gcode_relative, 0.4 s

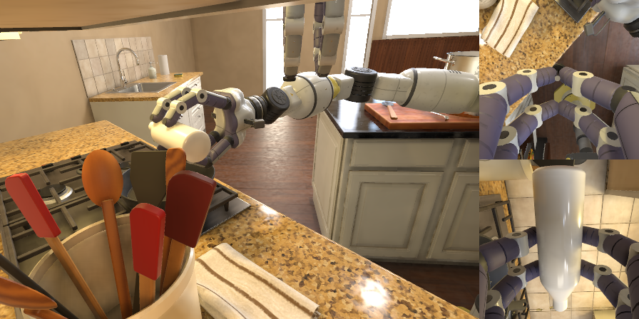R 1079 228 228, 65 76 0, 2 -2 100, 50, tips 30 -37 233, 29 39 233, -29 38 233, -29 -36 233. L 791 224 369, 0 0 -100, 0 -100 0, 1, tips 30 11 234, 29 -15 234, -29 -11 233, -29 9 233. Camera 847 767 427, 13 -90 -42, -99 -12 -4

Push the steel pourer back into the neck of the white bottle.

T1 G91 G1 X0.1 Y0.2 Z1.1 A0.3 B0.4 C0.0 S35.1
T2 G91 G1 X0.0 Y0.0 Z0.0 A0.0 B0.0 C0.0 S0.0
T2 M100 (index) 0.0 0.0 1.0
